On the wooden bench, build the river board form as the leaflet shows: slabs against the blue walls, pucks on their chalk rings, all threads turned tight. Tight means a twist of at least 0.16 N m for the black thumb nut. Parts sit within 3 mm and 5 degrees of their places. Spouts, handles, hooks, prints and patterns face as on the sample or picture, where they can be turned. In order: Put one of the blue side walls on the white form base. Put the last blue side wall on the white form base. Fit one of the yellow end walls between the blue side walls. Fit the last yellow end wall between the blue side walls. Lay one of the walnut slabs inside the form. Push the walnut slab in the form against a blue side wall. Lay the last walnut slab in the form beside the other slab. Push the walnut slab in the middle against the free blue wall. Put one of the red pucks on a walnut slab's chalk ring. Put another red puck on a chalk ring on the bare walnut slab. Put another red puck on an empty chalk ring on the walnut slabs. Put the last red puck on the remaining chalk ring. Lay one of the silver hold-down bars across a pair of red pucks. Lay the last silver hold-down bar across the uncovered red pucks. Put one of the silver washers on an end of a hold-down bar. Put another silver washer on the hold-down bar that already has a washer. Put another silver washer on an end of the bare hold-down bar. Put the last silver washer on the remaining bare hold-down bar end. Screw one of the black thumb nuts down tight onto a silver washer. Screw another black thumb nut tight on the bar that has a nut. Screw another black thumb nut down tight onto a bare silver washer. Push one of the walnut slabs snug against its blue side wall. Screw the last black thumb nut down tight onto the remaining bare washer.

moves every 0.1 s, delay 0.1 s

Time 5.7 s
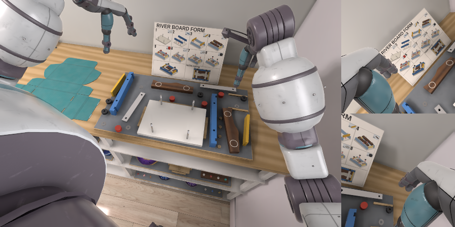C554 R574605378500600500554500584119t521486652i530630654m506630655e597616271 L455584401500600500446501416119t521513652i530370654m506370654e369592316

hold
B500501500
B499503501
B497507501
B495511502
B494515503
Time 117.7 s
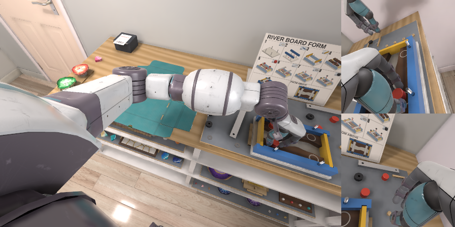C554 R674630324500600500574500568017t521539654i530576655m505576654e655584191 L605644325501600499400501499020t521463653i530422654m506424654e469600356

L501507500
L500504499
hold
hold
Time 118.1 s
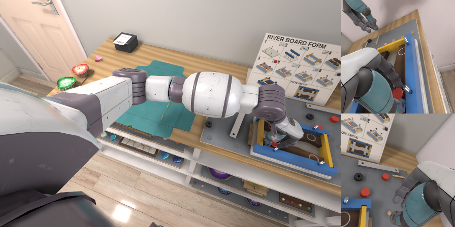C554 R674630324500600500574500568017t521539654i530576655m505576654e655584191 L606646325501600499400501500020t521463653i529422654m506424654e468601355

L500500500
hold
R503501504500502500500t500497500i500503500m501504500 Lt501493498i500505499m500502499
R507502512500505500500t500494500i500507500m501507500 L500500500500499500500t500499500i500501500m500501500
R513505524500509500500t500491500i500510500m500510500 Lt500501500i500499500m500499500
R520509536500514500500t500489499i500511500m500511500e494512547 L500500500500500500500
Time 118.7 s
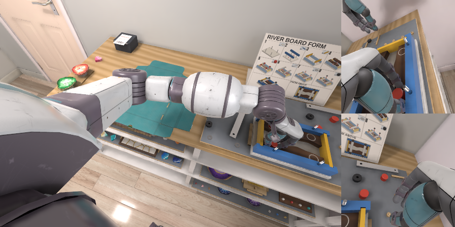C554 R675630326500600500576500565023t521536654i530579655m506580654e655585194 L606646325501600499400501499021t521463653i530421655m506423654e468601355

R525512544500518500500i500508500m500508500e491513558 Lt500501500i500499500m500499500
R528515548500520499500t500495500e488512565 Li500499500m500499500
R527519547499519499500e484510566 L500498501t500504500i500496500m500496500e500497502
R526521545500518498500e482507564 L500491500t501505500i500495500m500495500e500494504
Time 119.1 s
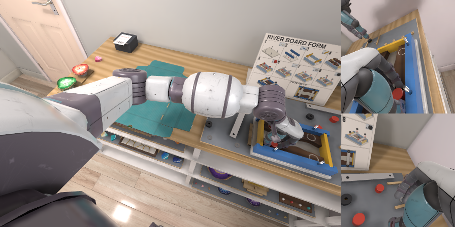C554 R684635342499600500588501547044t521526653i530590655m506590654e651590215 L606646324501600499400501499024t521465653i530419655m506422654e468601355

R522522539500516498500 L500482501i500497500e501490505
R517528531500513498500 L498475500t500501500m500497500e501489506
R512527520500509498500 L493472504i500501500e496487509
R507521511501505498500 L484472510
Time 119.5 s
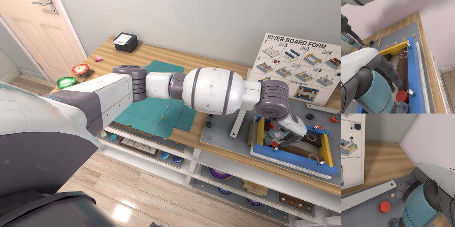C554 R693645358499600499597502526045t521525653i530591655m506591654e644592238 L605640325501600499400501499033t522469653i530415655m506417654e469598357

R503514504 L472477517
L462481523
L456488527
L453494529500501500500i500499500
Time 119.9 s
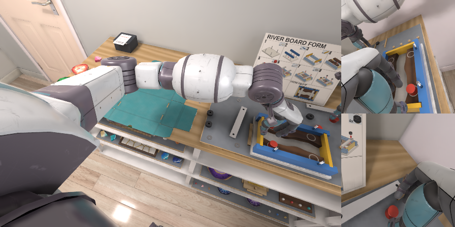C554 R695651361500600499598500522045t521525653i530591655m506591654e641593243 L595630330501600499400501499032t521468653i530416655m506416654e459592361

L453498529e447484504
L453500529500501501500
L454500530
L453500529499501501500
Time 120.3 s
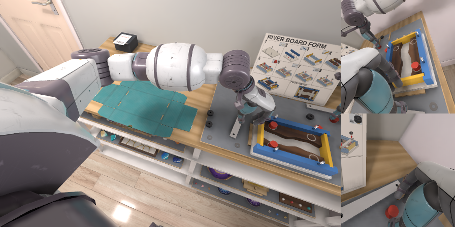C554 R695651361500600500598500522045t521525653i530591655m506591654e641593242 L576629342502600500400502500033t521468653i530415655m506416654e438586362

L453500529
L453500529500501501500
L453500529
L453500529500501500500e455478490
